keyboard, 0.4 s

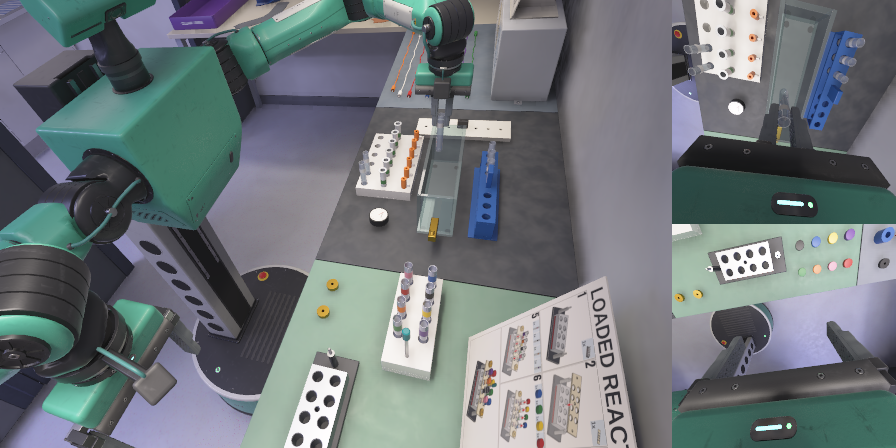R -268 427 149, 0 100 0, -28 0 -96, 110. L 161 511 746, -1 100 0, 96 1 -28, 15. Base. Camera 748, -11 74 67, 99 15 0

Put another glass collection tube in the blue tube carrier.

L> d70 r9 s54 x4
